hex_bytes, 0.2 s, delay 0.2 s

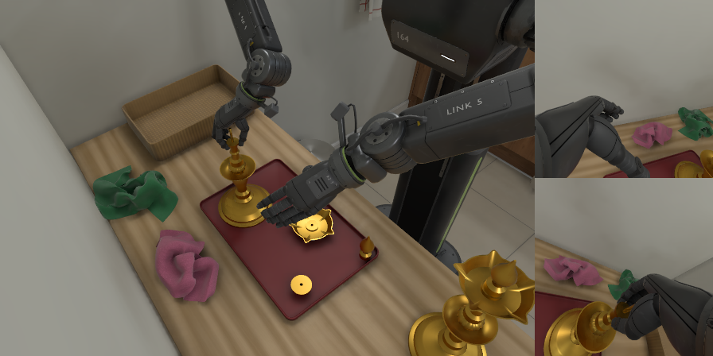R -126 614 657, 0 100 0, -99 0 -11, 18, tips 13 25 104, 18 55 105, 4 56 105, -10 51 102, -23 53 92. L -11 518 427, -42 77 48, 75 0 66, 81, tips 13 10 103, 18 -89 104, 3 -89 105, -11 -90 102, -24 -88 86. Base. Camera 1696, -6 75 66, 100 8 0

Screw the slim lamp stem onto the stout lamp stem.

7FD7F88007E87F57BCE0B7A76898A98158CF84C7FF89B840800800800800800800800800800800800800000800800800800800800800800800800800800800800800800800800
